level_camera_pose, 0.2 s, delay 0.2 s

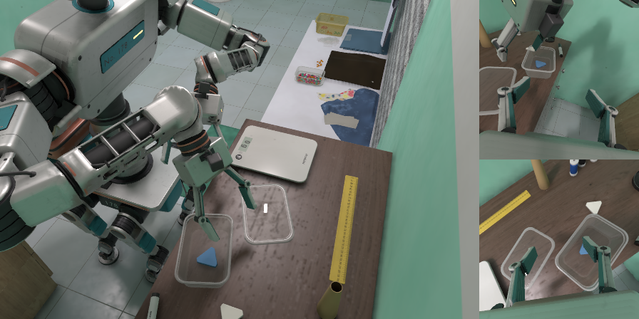R -28 660 443, 37 85 -36, -71 1 -71, 102. L -130 648 596, -17 44 -88, -98 0 19, 122. Camera 751, -1 73 68, 100 2 0
R493665361537585464429501429102 L467662399483544412402500519122

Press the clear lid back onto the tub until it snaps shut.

R503665370522586454409500458131
